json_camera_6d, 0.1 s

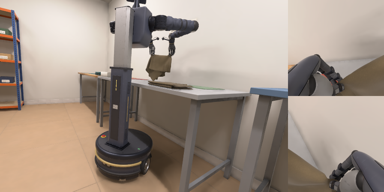R 310 -495 1629, -11 96 27, 37 -21 90, 0, tips 13 35 125, 21 49 125, 5 51 126, -13 48 122, -28 49 109. L 117 -524 1702, 2 98 21, -37 21 -91, 0, tips 19 -36 125, 22 -52 126, 5 -51 125, -13 -47 122, -27 -49 110. Base. Camera 879, 8 -98 -16
{"right": {"position": [0.310, -0.495, 1.629], "rotation": [-0.922, -0.198, 0.334, 0.372, -0.209, 0.904], "gripper": 0.000, "thumb": [0.013, 0.035, 0.125], "index": [0.021, 0.049, 0.125], "middle": [0.005, 0.051, 0.126], "ring": [-0.013, 0.048, 0.122], "little": [-0.028, 0.049, 0.109]}, "left": {"position": [0.117, -0.524, 1.702], "rotation": [0.929, 0.060, -0.366, -0.370, 0.207, -0.906], "gripper": 0.000, "thumb": [0.019, -0.036, 0.125], "index": [0.022, -0.052, 0.126], "middle": [0.005, -0.051, 0.125], "ring": [-0.013, -0.047, 0.122], "little": [-0.027, -0.049, 0.110]}, "base": [0.000, 0.000, 0.000]}

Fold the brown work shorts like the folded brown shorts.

{"right": {"position": [0.310, -0.496, 1.629], "rotation": [-0.922, -0.198, 0.334, 0.372, -0.210, 0.904], "gripper": 0.000, "thumb": [0.019, 0.068, 0.110], "index": [0.019, 0.031, 0.117], "middle": [0.005, 0.041, 0.120], "ring": [-0.013, 0.047, 0.122], "little": [-0.028, 0.049, 0.109]}, "left": {"position": [0.117, -0.525, 1.702], "rotation": [0.929, 0.060, -0.366, -0.371, 0.207, -0.905], "gripper": 0.000, "thumb": [0.019, -0.068, 0.110], "index": [0.018, -0.030, 0.116], "middle": [0.005, -0.043, 0.121], "ring": [-0.013, -0.047, 0.122], "little": [-0.027, -0.049, 0.110]}, "base": [0.000, 0.000, 0.000]}
